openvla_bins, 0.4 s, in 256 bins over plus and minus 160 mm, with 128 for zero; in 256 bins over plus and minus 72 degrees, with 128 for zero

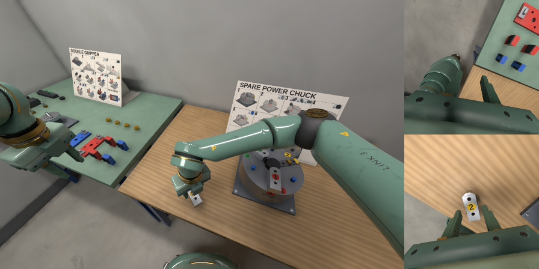R -32 198 474, 0 69 72, 87 -36 35, 46. L -373 91 383, 0 69 72, 18 -71 68, 42. Base. Camera 537, 0 -69 -72

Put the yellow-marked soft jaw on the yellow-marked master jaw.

128 137 136 128 128 128 106 128 128 128 128 128 128 96 128 128 128
